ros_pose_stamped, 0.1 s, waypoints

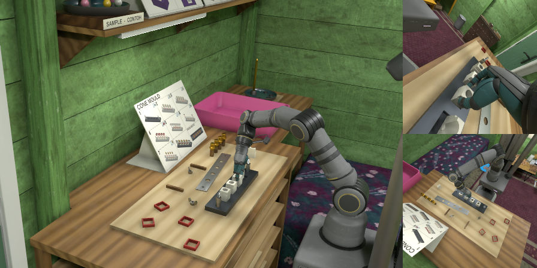R 463 -82 66, 0 0 -100, -1 100 0, 18, tips 13 18 104, 12 59 105, 6 38 52. Base. Camera 0 1325 854, 38 -84 -39, -90 -43 5
pose: {position: {x: 0.4626, y: -0.0821, z: 0.0663}, orientation: {x: 0.005, y: -1.000, z: -0.002, w: 0.000}}
gripper: {position: 0.0179}
thumb: {thumb_x: 0.0126, thumb_y: 0.0179, thumb_z: 0.1045}
index: {index_x: 0.0124, index_y: 0.0589, index_z: 0.1054}
middle: {middle_x: 0.0056, middle_y: 0.0379, middle_z: 0.0525}
base: {forward: 0.0000, left: 0.0000, turn_left: 0.000}

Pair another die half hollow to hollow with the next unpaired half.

pose: {position: {x: 0.4628, y: -0.0820, z: 0.0737}, orientation: {x: -0.003, y: -1.000, z: 0.000, w: 0.001}}
gripper: {position: 0.0243}
thumb: {thumb_x: 0.0126, thumb_y: 0.0126, thumb_z: 0.1045}
index: {index_x: 0.0124, index_y: 0.0653, index_z: 0.1054}
middle: {middle_x: 0.0056, middle_y: 0.0369, middle_z: 0.0555}
base: {forward: 0.0001, left: 0.0004, turn_left: 0.000}
